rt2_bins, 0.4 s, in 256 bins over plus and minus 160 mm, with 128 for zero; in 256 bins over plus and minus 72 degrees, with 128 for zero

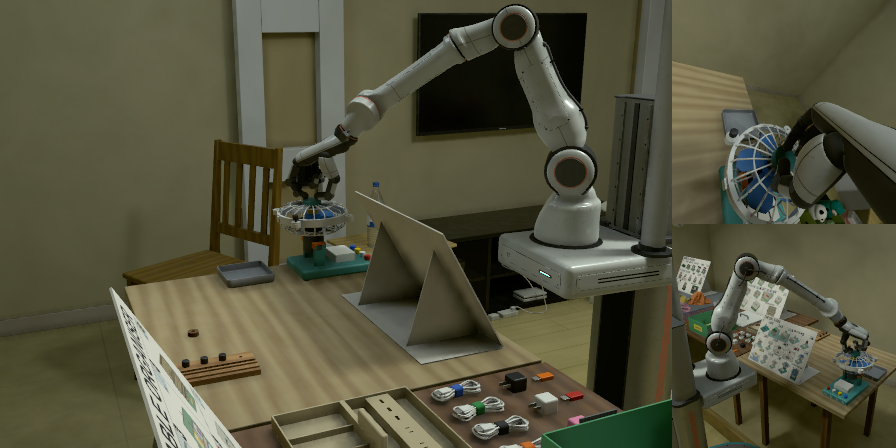R 593 -382 199, 5 -4 -100, 76 -64 7, 4, tips 24 48 149, 26 86 153, 9 62 100, -14 57 89, -31 56 81. Base. Camera 1097 1403 631, -29 -92 -26, -95 31 -1

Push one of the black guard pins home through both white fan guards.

0 128 128 132 128 128 128 232 127 127 128 128 128 128 128 128 130 128 128 129 128 128 130 128 128 128
